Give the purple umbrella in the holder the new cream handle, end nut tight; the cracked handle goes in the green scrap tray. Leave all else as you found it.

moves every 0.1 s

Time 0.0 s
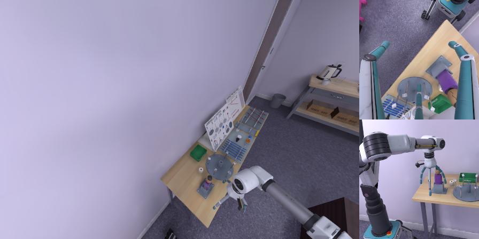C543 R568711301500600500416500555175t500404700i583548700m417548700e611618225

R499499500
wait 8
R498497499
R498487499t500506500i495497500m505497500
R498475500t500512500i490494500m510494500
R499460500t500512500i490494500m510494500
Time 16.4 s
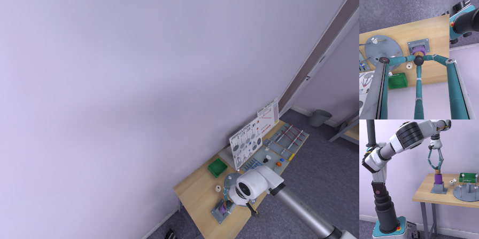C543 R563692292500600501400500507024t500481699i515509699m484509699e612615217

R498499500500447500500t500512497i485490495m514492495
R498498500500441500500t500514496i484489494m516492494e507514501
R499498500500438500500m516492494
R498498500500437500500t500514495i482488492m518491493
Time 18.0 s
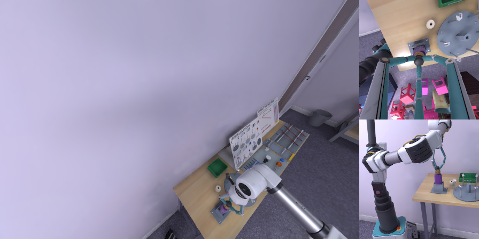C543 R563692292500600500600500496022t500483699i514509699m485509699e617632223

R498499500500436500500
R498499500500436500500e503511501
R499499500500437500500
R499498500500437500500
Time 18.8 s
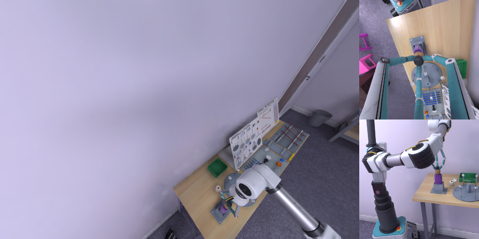C543 R563692292500600500503500600022t500482699i513509699m485509699e618639226

R498499500500458500500
hold
hold
hold
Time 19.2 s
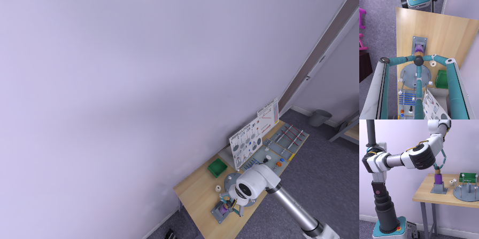C543 R563692292500600500476500597022t500482699i514509699m485509699e618640226

hold
R499498500500501500500t500509497i488493495m512495496
R499498500500503500500t500499500i500500501m500500501
R498499500500507500500i501500500m499500500
R498499500500514500500t500499500i501501500m499501500
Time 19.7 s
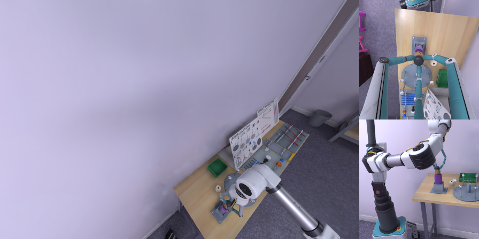C543 R563692292500600500482500598026t500480699i516509700m484510699e618640226

R498499500500530499500t500499500i501501499m498501499
R499499500500546499500t500498500i501502500m498501500
R499499499500557500500t500497500i502502500m498501500e500493495
R499499499500561500500t500498500i503502500m498501500
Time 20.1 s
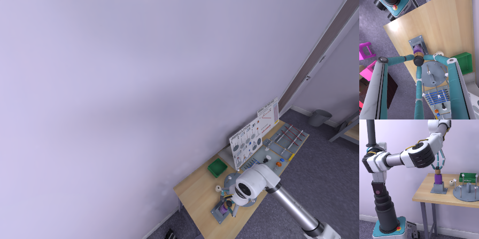C543 R563692292500600500537500593031t500477699i518511699m481511699e618638226

R499498499500563500500i502501500
R498499500500563500500i502501500e500490493
R498499500500563500500m499500500
R498499500500563500500t500499500i502500500
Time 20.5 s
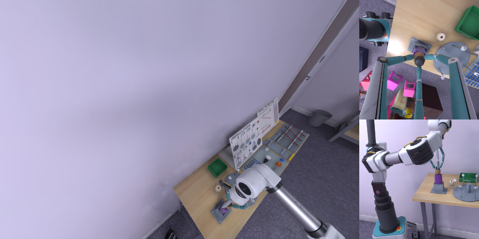C543 R563692292500600499592500539034t500477699i520513699m480511699e618634224

R499499499500563500500m499501501
R499499500500563500500e500492494
R499499499500563500500
R499498500500563499500
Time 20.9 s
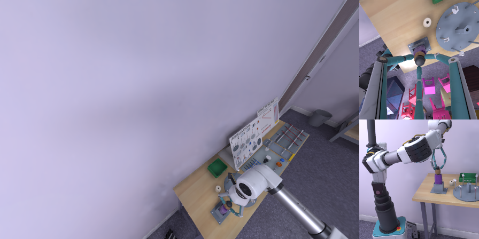C543 R563691291499600499593500462036t500476699i521512699m479512700e617630222

R499498500500563499500
R498499499500563499500e499490494
R498499499500563500500
R498499500500563500500
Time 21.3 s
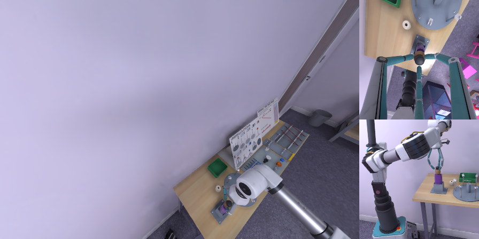C543 R563692292499600500539500408036t500476699i521512699m479512700e617627222

R498499500500563500500e498488493
R499499500500562499500
R498498500500562499500
R498499499500563499500
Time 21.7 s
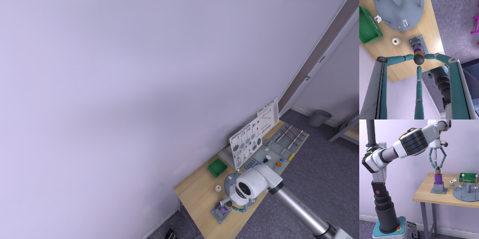C543 R563692292500600500462500407036t500476699i521512699m479512700e615623220

R499499500500563500500e497489494
R499499499500563500500
R498498499500563500500
R498499500500563500500
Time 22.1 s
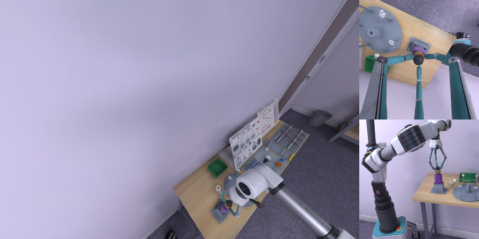C543 R563692292500600500412500453036t500476699i521512699m479512700e614618219

R499499500500563500500e495487494
R499499500500559500500
R499498500500541499500
hold
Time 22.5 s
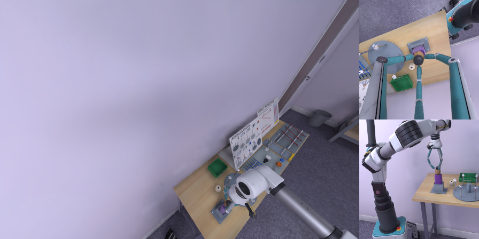C543 R563692292500600500403500524036t500476699i521512699m479512700e611613217

R499499500500506500500
hold
hold
R498499499500498500500t500501501i498499500m503498500
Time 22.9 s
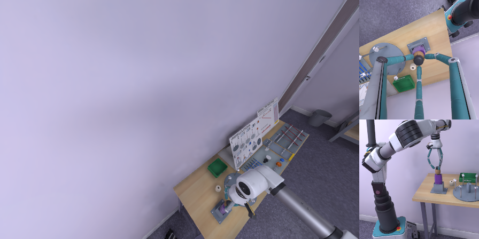C543 R563692292500600500404500526036t500476699i521512699m479512700e611613217

R498499500500497500500t500504501i496498500m504497500
R498499500500496500500t500504500i496498500m505497500
R499499500500495500500t500506500i496498500m504497500
R499499500500493499500t500502500i500499500m501499500
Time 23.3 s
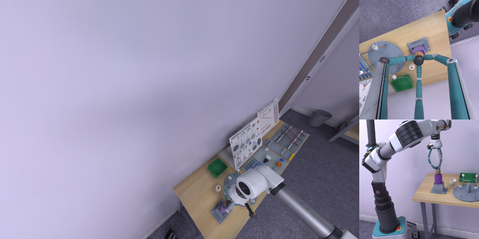C543 R563692292500600500402500522027t500480700i517510699m483510700e611613217

R499499499500488499500t500508497i492495497m509495496
R498499499500474500500t500513495i485491494m517490493
R498499499500460500500t500517494i480488492m522487491
R498499500500447500500t500513496i485490494m518490493e507513501
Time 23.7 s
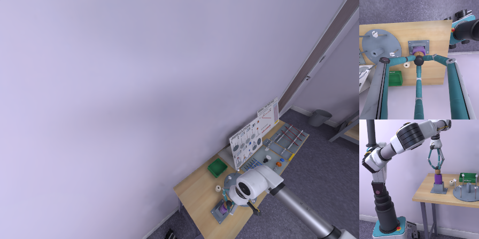C543 R563692292500600500401500485023t500482699i514509698m484508699e612616218

R498499500500441500500t500512496i487491495m517491494
R498498500500438500500m517492494
R498499500500437500500t500514496i484490494m520490493e506514502
R498499500500436500500t500512497i486491495m517492494
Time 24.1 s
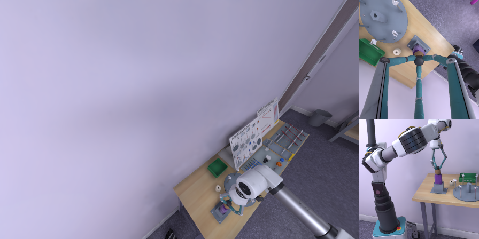C543 R563692292500600500439500421023t500482699i515509698m485509699e614620219

R498498500500436500500t500514496i484489494m520490493
R498499500500437500500t500516494i482488492m522489491
R498499500500437500500t500518494i479487491m524487490e505512501
R498498500500437500500t500511497i486491495m517491494
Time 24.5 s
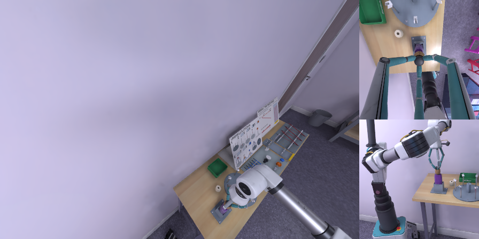C543 R563692292500600500514500401022t500483698i515509698m485509699e616625221

R498498500500436500500t500511497
R499499500500436500500
R499499500500437500500t500513496i483489493m520490492e504512502
R498499500500437500500t500515495i481488492m522488491
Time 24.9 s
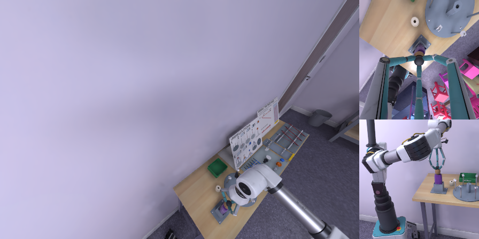C543 R563692292500600500580500440023t500483699i515509699m485509699e617629222

R498499499500437500500t500517494i479486491m525487489
R498499499500436501500e503512502
R499498500500436501500
R498498500500436500500t500515495i481488492m522489491
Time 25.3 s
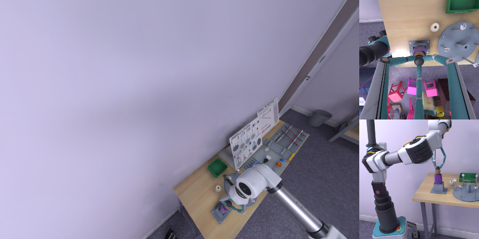C543 R563692292500600499599500516022t500483698i515509698m485509699e617633224

R498498500500437500500t500517494i479487491m524487490e503511501
R498499500500437500500
R498499500500437500500
R498498500500436500500e502509501
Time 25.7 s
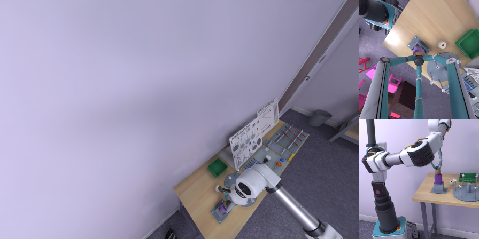C543 R563692292500600500558500581022t500483698i514509698m485509699e618637225

R498498500500436500500
R498498500500436500500t500515495i482488492m522489491
R498499500500440500500t500517494i479487491m525488489
R499499500500459500500
